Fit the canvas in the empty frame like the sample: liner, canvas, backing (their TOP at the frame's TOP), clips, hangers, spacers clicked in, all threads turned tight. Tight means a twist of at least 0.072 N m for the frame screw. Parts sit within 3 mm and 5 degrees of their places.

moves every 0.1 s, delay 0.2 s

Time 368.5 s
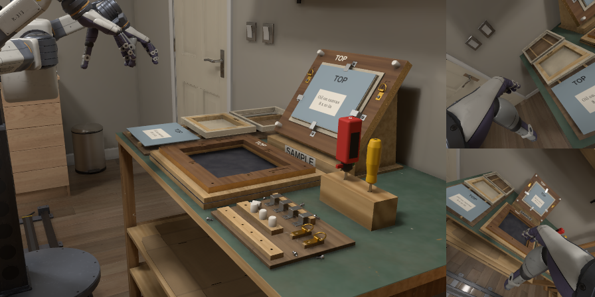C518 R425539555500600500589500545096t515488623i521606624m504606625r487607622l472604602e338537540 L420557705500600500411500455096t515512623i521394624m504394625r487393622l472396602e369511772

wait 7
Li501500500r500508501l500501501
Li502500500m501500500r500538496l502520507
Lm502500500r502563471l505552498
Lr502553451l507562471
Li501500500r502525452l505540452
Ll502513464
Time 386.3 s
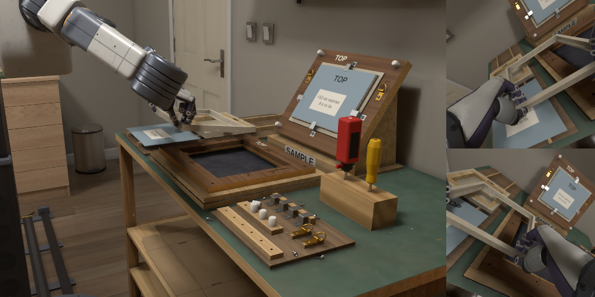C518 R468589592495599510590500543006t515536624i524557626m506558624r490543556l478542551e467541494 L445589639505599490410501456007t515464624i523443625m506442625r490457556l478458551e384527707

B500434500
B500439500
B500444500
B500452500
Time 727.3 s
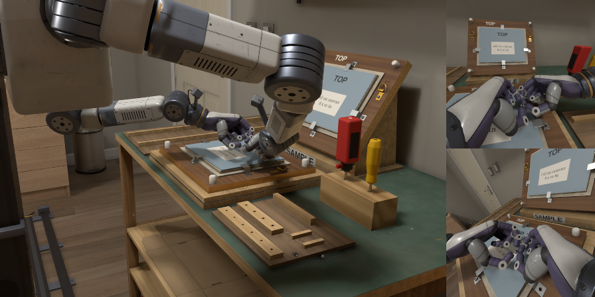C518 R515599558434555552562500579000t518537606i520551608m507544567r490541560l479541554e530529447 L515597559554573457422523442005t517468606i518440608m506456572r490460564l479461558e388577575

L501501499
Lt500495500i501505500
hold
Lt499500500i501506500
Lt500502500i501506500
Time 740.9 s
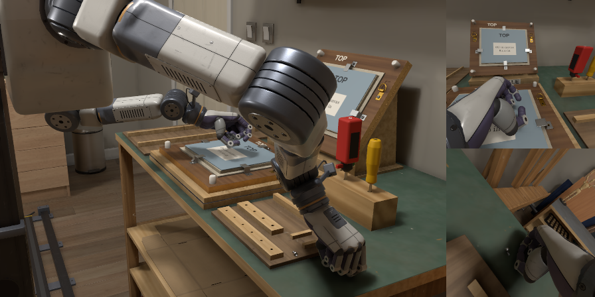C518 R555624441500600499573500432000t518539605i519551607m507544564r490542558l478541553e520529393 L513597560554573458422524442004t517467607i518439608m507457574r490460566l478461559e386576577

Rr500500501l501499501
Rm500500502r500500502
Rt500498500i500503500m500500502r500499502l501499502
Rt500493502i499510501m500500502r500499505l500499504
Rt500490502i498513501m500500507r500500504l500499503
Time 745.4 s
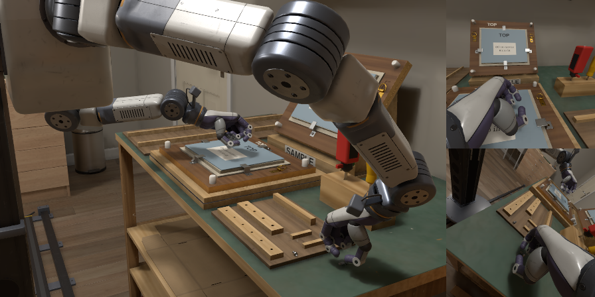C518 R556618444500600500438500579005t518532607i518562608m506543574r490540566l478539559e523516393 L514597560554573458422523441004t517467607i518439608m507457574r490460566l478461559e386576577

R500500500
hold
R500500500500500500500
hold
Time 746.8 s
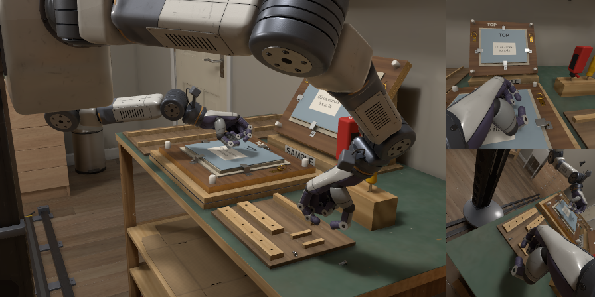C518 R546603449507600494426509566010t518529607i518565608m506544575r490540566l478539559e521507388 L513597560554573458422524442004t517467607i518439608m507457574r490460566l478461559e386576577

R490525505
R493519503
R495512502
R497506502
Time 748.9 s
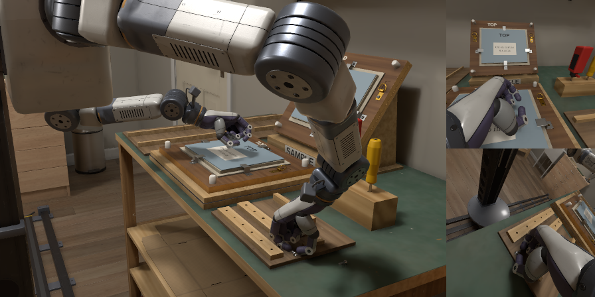C518 R536622456511599492421513560002t518534606i518560607m506544575r490540566l478539559e525516395 L513597560554573458422524441004t517467607i518439608m507457574r490460566l478461559e386576577

Ri500497501
Ri500497501
Ri500497501
Ri500497501
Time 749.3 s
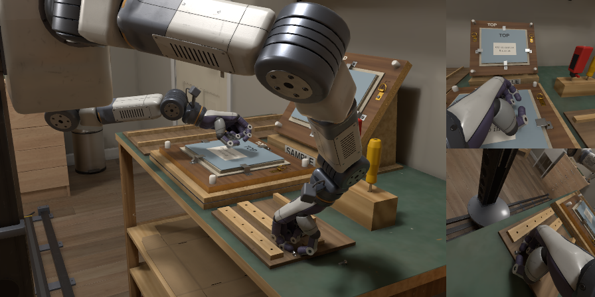C518 R536622456511599492421513560003t518531606i519556607m506544575r490540566l478539559e525517395 L513597560554573458422524441004t517467607i518439608m507457574r490460566l478461559e386576577

Rt500501500i500500501
Rt500504499i500499499m500500497r500500498l501500499
Rt500505499i500498499r500500497l501500497
Rm500500497r500500497
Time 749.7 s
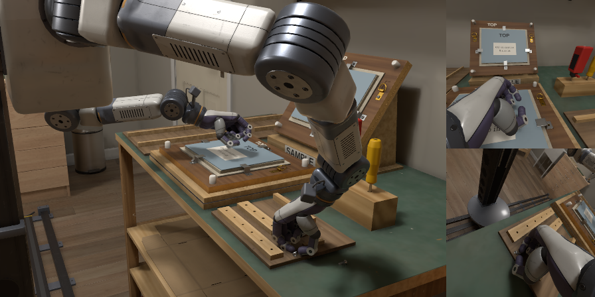C518 R536622456511599492421513560001t518531606i519552607m506543575r490540566l478539559e525517395 L513597560554573458422524442004t517467607i518439608m507457574r490460566l478461559e386576577

Rt500503499i500498500m500500497r500500497l500500498
Ri500498500m500500497r500500497l500500498
Rt500502500i500498500m500500497l500500498
Rm500500497r500500497l500501498
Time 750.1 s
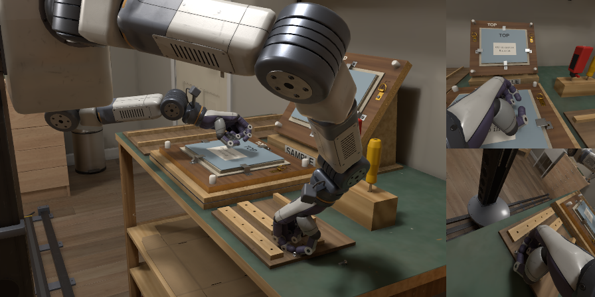C518 R536622456511599492421513560000t518536605i519551606m507544571r490540562l479540556e525517395 L513597560554573458422524442004t517467607i518439608m507457574r490460566l478461559e386576577

Rt500503499i500497500m500500497r500501498l500501498
Rm500500497
Rt500504498m500501498r500501499l500501498
Rr500501499
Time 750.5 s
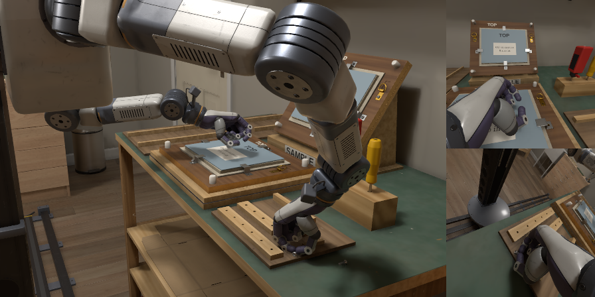C518 R536622456511599492421513560000t518536606i520550606m507544567r490540559l478540554e525517395 L513597560554573458422524442004t517467607i518439608m507457574r490460566l478461559e386576577

hold
Rr499501499
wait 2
R501497499
R501492499
R500489499t501505498i501497498
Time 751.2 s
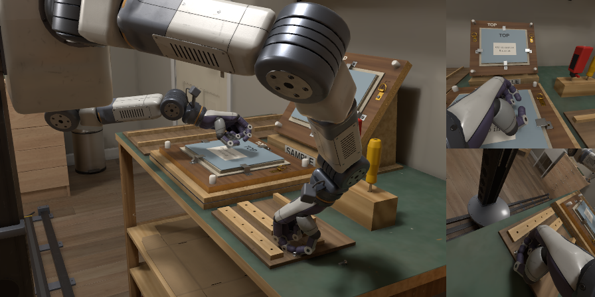C518 R536622456511599492421513560000t518536606i520550607m507545565r490542557l478541552e525517395 L513597560554573458422524442004t517467607i518439608m507457574r490460566l478461559e386576577

R500489500i500498499
R500493500
Rt500503499i500498499
hold
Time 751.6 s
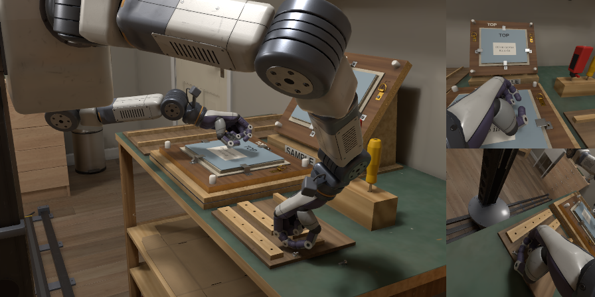C518 R536618455511599492421514560000t518538605i520549607m507545565r490542557l478541552e524514393 L514597560554573458422524442004t517467607i518439608m507457574r490460566l478461559e386576577

R500500500
hold
Rt500502500i500499500l501500501
Rm500499501r500500502l501499502
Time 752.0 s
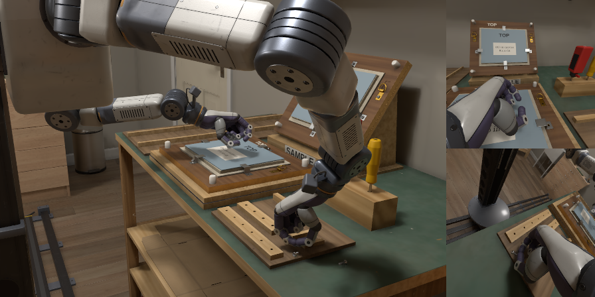C518 R536618455511599492421514560000t517538605i520549607m507545565r490542557l478541552e524514393 L514597560554573458422524442004t517467607i518439608m507457574r490460566l478461559e386576577

Rm500499502
R500503500i500500499m500500502
R501509499500501500500t501499500i500504500m500499503r500500502l501499502
R502513499500502500500t500496500i499509500m500498504l501498503
R502511500t500494500i498510500m500498505r500497504l501498503
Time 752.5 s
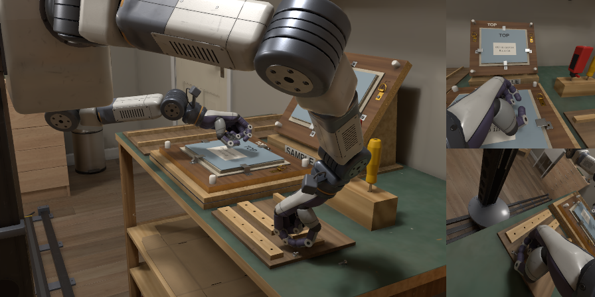C518 R536618455511599492421514560000t517538606i519550607m507544567r490542559l479541554e524514393 L513597560554573458422524442004t517467607i518439608m507457574r490460566l478461559e386576577

R500507500i499508500r500498504l500499503
R500503500
Ri499504502m499501502r500500502
Ri499505502r500501502l500500501
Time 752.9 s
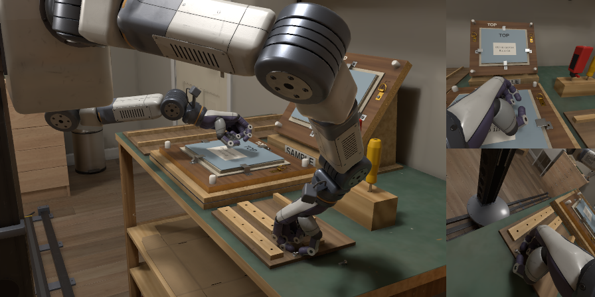C518 R537622455511599492422513561002t517533606i519558606m507542572r490539564l479538558e524517394 L513597560554573458422524442004t517467607i518439608m507457574r490460566l478461559e386576577

Rt500504500i500498502m500502502l500501502
Rm500501501
Rt500504500i500497502
Rt500503500i500497501
Ri500496501
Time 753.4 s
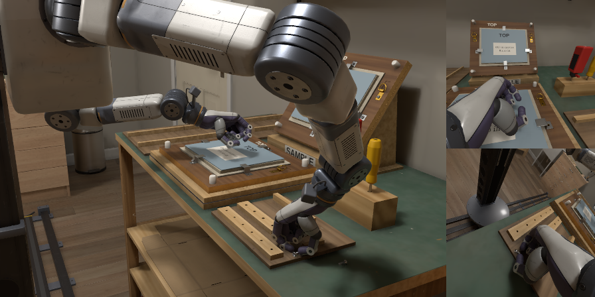C518 R536622456511599492422513561000t517535606i519558607m506543574r490540566l478539560e524517395 L513597560554573458422524441004t517467607i518439608m507457574r490460566l478461559e386576577

Rt500502500i500496501
Rt500502500i500496501
Rt500504500
Rt500500499i500501500
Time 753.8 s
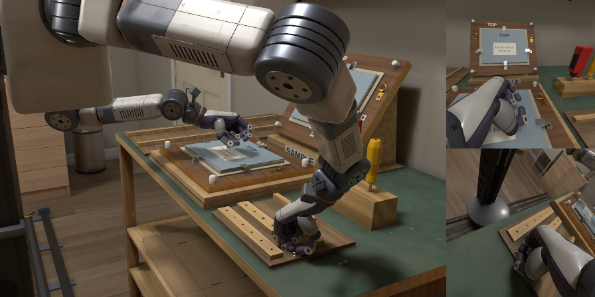C518 R536622456511599492422513561000t517538606i519553607m506543574r490540566l478539560e524517395 L513597560554573458422524441004t517467607i518439608m507457574r490460566l478461559e386576577

R501503498t500503498i500498499m500500498r500500498l501500498
Rt501503497i501497498m500500497r500500497
Rm500500497r500500497l501500497
Rm500500497r500500497
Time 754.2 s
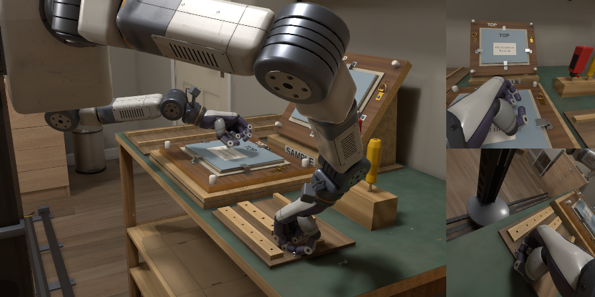C518 R536622456511599492422513561000t517538607i519553607m506543574r490540566l478539560e524517395 L513597560554573458422524442004t517467607i518439608m507457574r490460566l478461559e386576577

Rm500500497r500500497l500500498
Rt500504498m500500497r500500497l500500498
Rm500500497r500500497l500500498
hold
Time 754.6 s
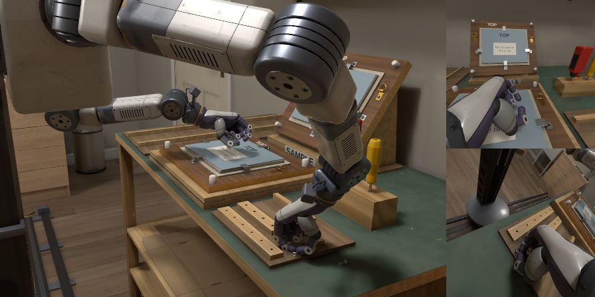C518 R537622456511599492422513561000t518538606i520552607m506543569r490540562l479539556e524517395 L513597560554573458422524441004t517467607i518439608m507457574r490460566l478461559e386576577

R500500498m500500497r500501498l500501498
R500496498
R500492499
R500488500m500501499r500501499l500501499
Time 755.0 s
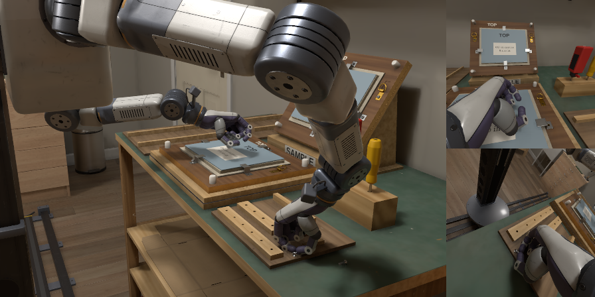C518 R537622455511599492422513561000t517538606i520552607m506543566r490540559l479540554e524517394 L513597560554573458422524442004t517467607i518439608m507457574r490460566l478461559e386576577

R500489500
R500494500m500501500r500501499
hold
hold
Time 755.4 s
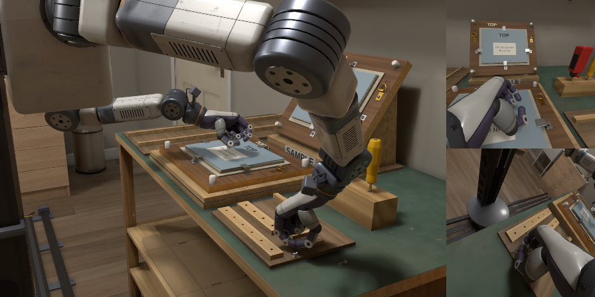C518 R537618455511599492422514561000t517540605i520551606m506544564r490542558l478541553e524514393 L513597560554573458422524442004t517467607i518439608m507457574r490460566l478461559e386576577

hold
Rt501501500i500499500
Rt500501500m500500501r500500501l501499501
Rm500499502r500500502
Rm500499503l501499502
R500502500501499502500i500499500
R500507499504498506500t500498500i499503500m500500503r500500502l500500502
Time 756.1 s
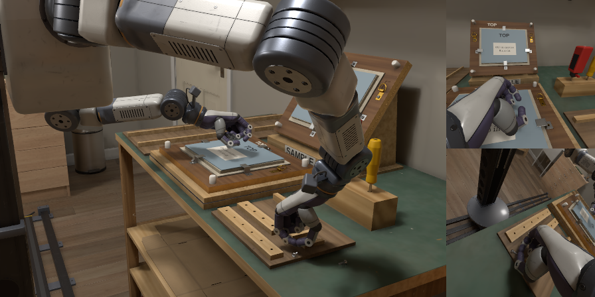C518 R537617455511599492422514561000t517539606i520551607m506544565r490542558l479541553e524514393 L513597560554573458422524442004t517467607i518439608m507457574r490460566l478461559e386576577

R499511498506497508500t500495501i498508501l500499504
R499511498505498506500t500493501i498510501m500500502r500497504l500499504
R500508499503499504500m500500502r500498504l500499504
R500505500t500497500m500500502l500500502
